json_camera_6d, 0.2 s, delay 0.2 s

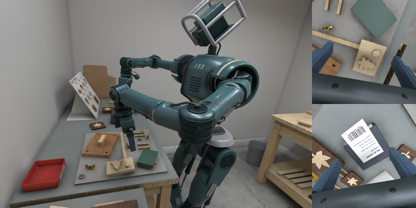R -198 -59 1093, -7 94 33, -26 30 -92, 90. L -109 145 689, 9 89 45, 34 40 -85, 110. Base. Camera 498, 7 -94 -32
{"right": {"position": [-0.198, -0.059, 1.093], "rotation": [0.963, 0.152, -0.223, -0.260, 0.303, -0.917], "gripper": 0.090}, "left": {"position": [-0.109, 0.145, 0.689], "rotation": [0.936, -0.228, 0.268, 0.341, 0.400, -0.851], "gripper": 0.110}, "base": [0.000, 0.000, 0.000]}

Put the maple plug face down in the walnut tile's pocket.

{"right": {"position": [-0.198, -0.059, 1.093], "rotation": [0.963, 0.152, -0.223, -0.260, 0.303, -0.917], "gripper": 0.090}, "left": {"position": [-0.115, 0.155, 0.670], "rotation": [0.969, -0.133, 0.209, 0.243, 0.335, -0.911], "gripper": 0.110}, "base": [0.000, 0.000, 0.000]}
